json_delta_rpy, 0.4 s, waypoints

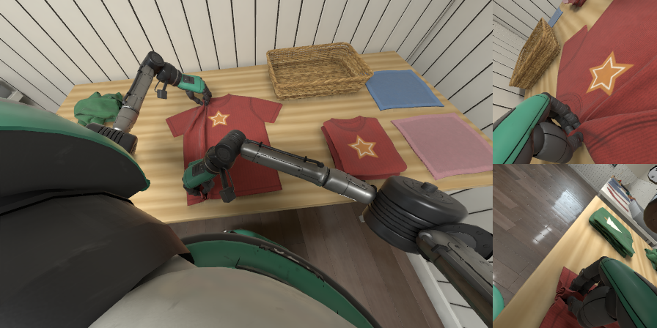R 207 250 15, -2 3 -100, -55 83 4, 0, tips 16 45 121, 20 60 125, 4 59 125, -13 55 122, -28 57 109. L 547 479 17, 19 9 -98, -55 83 -3, 0, tips 17 -45 121, 21 -60 125, 4 -60 125, -12 -55 122, -28 -57 109. Base. Head 26 54. Camera 110 31 493, 43 25 -87, 43 -90 -5

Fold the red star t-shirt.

{"right": {"position": {"x": 1.2, "y": -1.1, "z": 1.3}, "rotation": {"roll": -0.2, "pitch": 0.0, "yaw": 0.0}, "thumb": {"thumb_x": 3.3, "thumb_y": 24.3, "thumb_z": -12.9}, "index": {"index_x": -0.8, "index_y": -20.1, "index_z": -7.9}, "middle": {"middle_x": 0.8, "middle_y": -9.3, "middle_z": -3.9}, "ring": {"ring_x": 0.0, "ring_y": -2.1, "ring_z": 0.0}, "little": {"little_x": -0.1, "little_y": -2.0, "little_z": 0.0}}, "left": {"position": {"x": 1.6, "y": -1.2, "z": -0.6}, "rotation": {"roll": 0.1, "pitch": 0.2, "yaw": -0.1}, "thumb": {"thumb_x": 2.1, "thumb_y": -24.1, "thumb_z": -13.1}, "index": {"index_x": -0.9, "index_y": 18.9, "index_z": -7.1}, "middle": {"middle_x": 0.5, "middle_y": 9.6, "middle_z": -4.2}, "ring": {"ring_x": 0.0, "ring_y": 1.9, "ring_z": -0.1}, "little": {"little_x": 0.1, "little_y": 0.7, "little_z": 0.0}}}
